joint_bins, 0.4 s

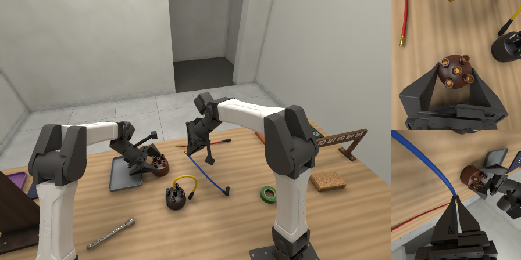R joints 22 21 90 44 65 17, 421 -62 103, 21 54 -82, -25 84 49, 6. L joints 14 39 86 53 50 91, 439 59 42, -14 -63 -77, -97 22 -1, 70. Camera -76 -12 654, 75 -11 -65, -15 -99 0

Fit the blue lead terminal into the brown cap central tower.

126 136 110 147 109 176 3 128 128 128 128 128 128 222
